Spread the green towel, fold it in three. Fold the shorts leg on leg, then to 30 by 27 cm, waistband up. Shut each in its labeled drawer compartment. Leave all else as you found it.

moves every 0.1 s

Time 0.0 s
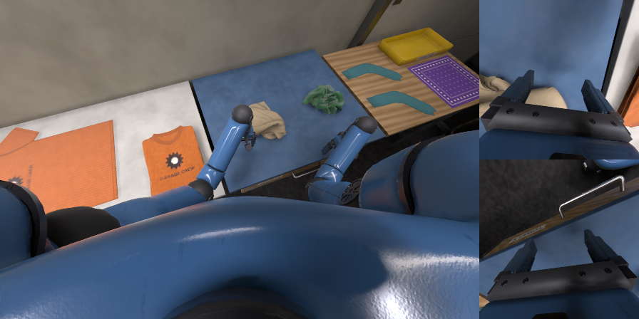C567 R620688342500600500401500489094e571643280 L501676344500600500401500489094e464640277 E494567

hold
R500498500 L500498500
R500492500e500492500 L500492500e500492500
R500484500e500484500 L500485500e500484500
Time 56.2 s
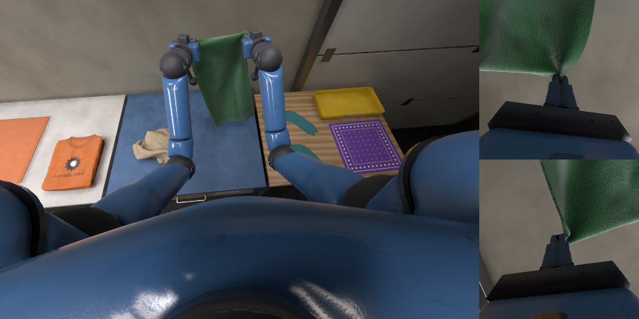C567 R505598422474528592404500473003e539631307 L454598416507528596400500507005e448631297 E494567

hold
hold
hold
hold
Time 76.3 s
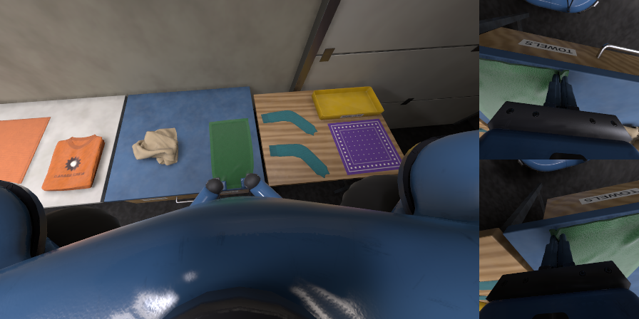C567 R512732312498597524401500489005e563648242 L469732306497597524401499489005e435647226 E494567

hold
R500496502499500500490 L500496501499500499500
R500488504 L500489503
R500480507499500500500 L500481507499500500500
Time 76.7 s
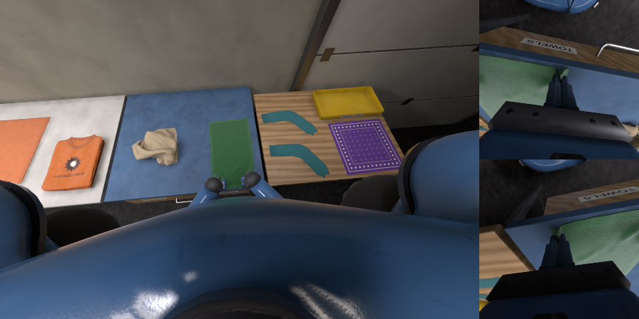C567 R512730312498597523401500489005e563648241 L469730306498597523401500489005e435647225 E494567

R500475509 L500475509499501500500
R500474511499500500500 L499474511498500500500
R500476512498500500500 L499476513498500500500
R500478514498500500500 L499477515498500499500
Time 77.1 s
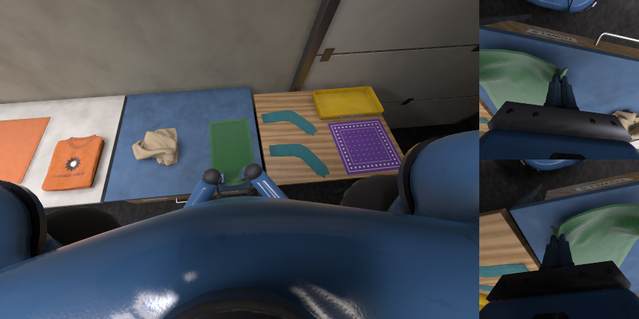C567 R512717318497598521401499489004e561648242 L468718312498598521401500489005e437648227 E494567

R500478516498500500500 L499478516498500499500
R499478518497500499500 L498479518497500500500
R498479520497500499500 L498479521497500500500
R498482522497501500500 L498481523498500500500
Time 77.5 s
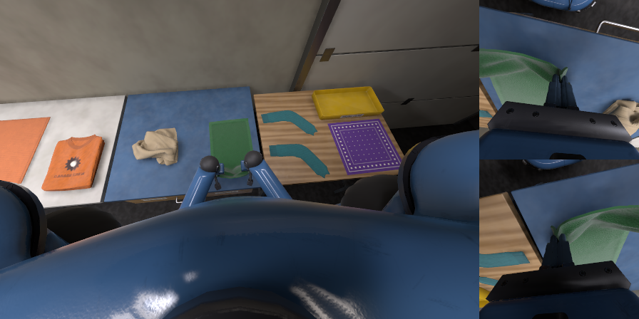C567 R511708326498599517401499489004e556649248 L468708320499599517401501489005e441649234 E494567

R498485523497501500500 L498485524498500500500
R498490524497500499500 L498491524497500500500
R499495524497500499500 L498495524496500500500
R498498524497500499500 L498498525496500500500
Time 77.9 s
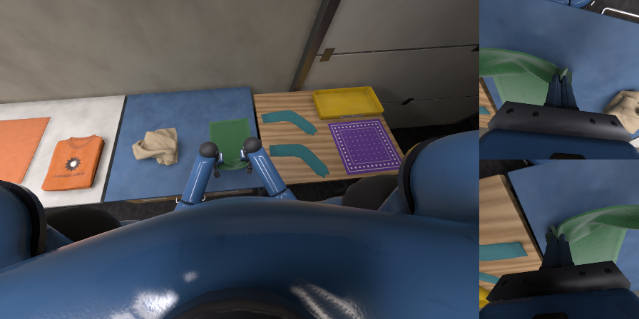C567 R511704335498599512401500489004e550649258 L467704330499599512401500489005e445649246 E494567

R498500526496500499500 L498500526496500500500
R498502527495500500500 L498502526496500500500
R498502526496500500500 L498502526496500499500
R498502522497500499500 L498502522496500499500
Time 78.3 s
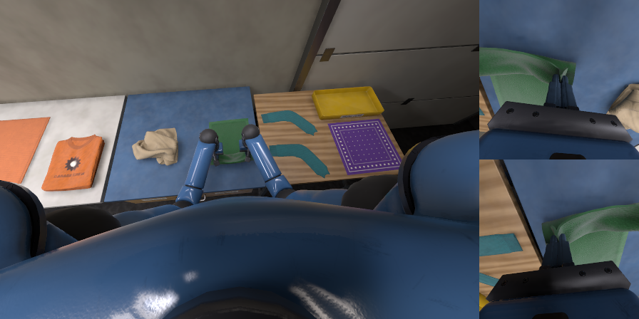C567 R509705348499600505401500489004e544648271 L465705343500600505401501489005e448648260 E494567

R498502516498500499500 L499502516
R499500507499500500500 L499501507499500500500
R500499501 L500499501
hold
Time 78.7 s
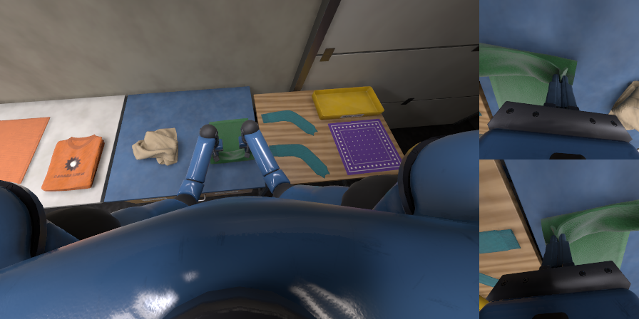C567 R509706351500600503401500489004e542646276 L465706346500600503401500489005e449646265 E494567

hold
hold
hold
hold
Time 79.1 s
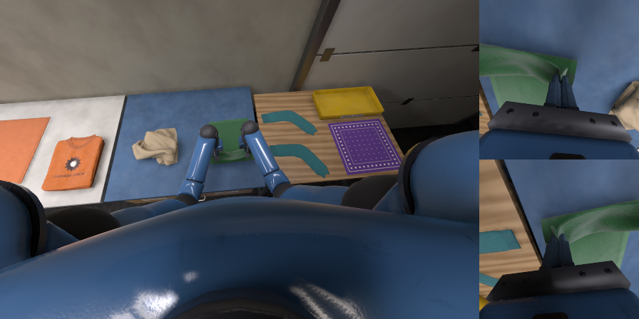C567 R509706351500600504401500489004e542646276 L465706346500600503401500489005e449646265 E494567

hold
Re500504500 Le500504500
R500499499e500508500 Le500508500
Re500510501 L500499500e500511500
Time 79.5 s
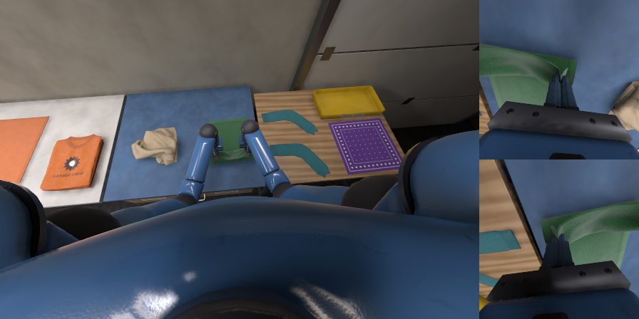C567 R509703351500600504401500489004e542646276 L465703346500600503401500489005e449646265 E494567

Re500512501 Le500512501
R500499501e499515502 L500499500e500515501
Re499517502 Le500517502
Re499518502 L500499500e500518502
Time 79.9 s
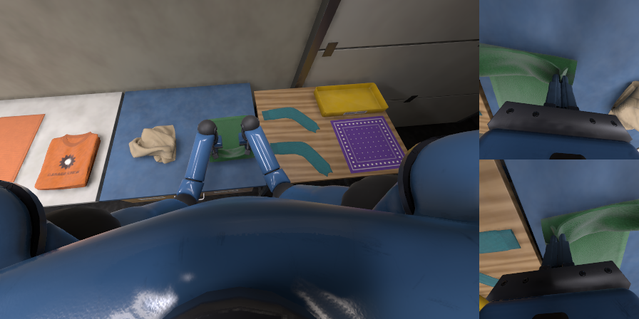C567 R509696351499600504401500489004e542645277 L465696346500600503401500489005e449645266 E494567

Re499519503 Le501518503
Re499519503 Le501519503
Re498519504 Le501519504
Re498519504 Le501519505
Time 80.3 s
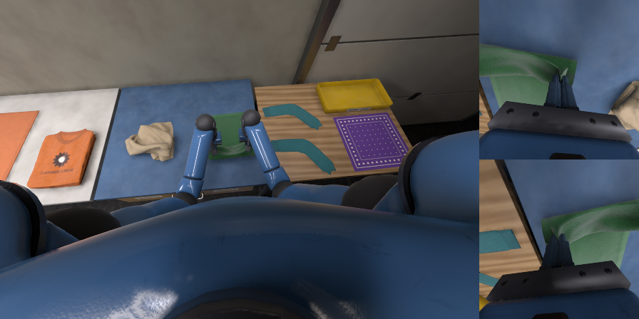C567 R509687352499600504401500489004e541645278 L465687346500600503401500489005e449645267 E494567

Re498519505 Le501519505
Re498518505 Le501518505
R500500499e498515504 L500500500e501515505
Re498513504 Le501513504
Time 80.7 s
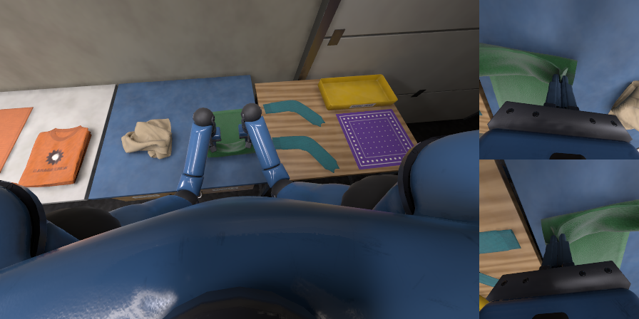C567 R509680351499600504401500489004e540645280 L465680346500600503401500489005e450645269 E494567

R500500500e499510504 Le501511503
Re499508503 L500501500e501508503
R500501500 Le500505502
hold
